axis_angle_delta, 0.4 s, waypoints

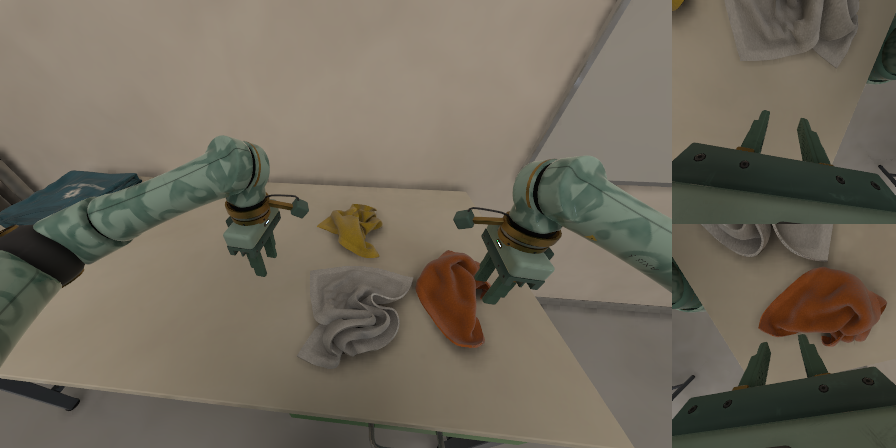R 447 -240 979, -2 1 -100, 100 -7 -2, 40. L 453 190 983, -1 0 -100, -100 8 1, 40. Base. Head 7 40. Camera 169 10 1339, 76 9 -64, 12 -99 0

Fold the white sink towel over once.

right position: 0.0 0.0 0.0
left position: 0.0 0.0 0.0
base: -0.1 -0.8 0.0
head: 0.2 0.0
